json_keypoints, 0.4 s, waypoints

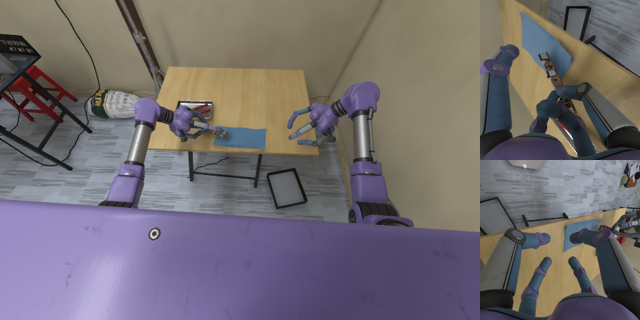R 594 -208 135, -1 59 -81, 71 58 41, 60, tips 0 -39 179, 40 0 179, 0 40 179, -40 0 179. L 642 215 73, 30 -62 -72, -86 15 -48, 0, tips 0 3 174, 110 0 179, -1 -16 181, 26 0 113. Camera 85 4 791, 48 3 -88, 7 -100 0
{"right": {"points": [595.2, -278.2, 231.8, 566.3, -230.8, 118.2, 622.6, -184.9, 151.0], "thumb": [0.0, -39.5, 178.6], "index": [39.8, 0.1, 178.8], "middle": [0.2, 39.9, 179.3], "ring": [-39.8, 0.3, 178.9]}, "left": {"points": [606.8, 289.6, 159.9, 633.6, 216.2, 68.3, 650.9, 213.1, 78.0], "thumb": [0.0, 2.8, 174.1], "index": [109.7, 0.0, 179.0], "middle": [-0.9, -15.6, 180.9], "ring": [26.3, -0.1, 112.8]}}

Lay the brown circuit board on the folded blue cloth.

{"right": {"points": [595.1, -278.2, 231.8, 566.0, -231.0, 118.0, 622.8, -184.7, 151.1], "thumb": [0.0, -39.5, 178.7], "index": [39.4, -0.2, 179.0], "middle": [0.3, 40.0, 179.3], "ring": [-39.6, 0.3, 178.8]}, "left": {"points": [572.5, 165.7, 145.5, 623.0, 96.1, 61.2, 639.9, 98.8, 71.5], "thumb": [0.0, -6.3, 167.8], "index": [109.5, 0.0, 178.5], "middle": [-0.5, -1.9, 173.8], "ring": [26.2, 0.0, 113.1]}}
